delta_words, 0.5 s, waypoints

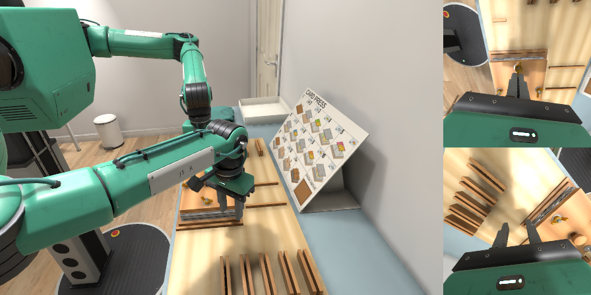R -7 437 419, 0 100 0, -79 0 61, 38. L -86 417 656, 0 100 0, 98 0 -17, 2. Base. Camera 1360, -4 51 86, 100 7 0

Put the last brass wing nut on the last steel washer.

R away 1 tipaway 0 L down 1 near 26 tipaway 0 close 2 B500500500
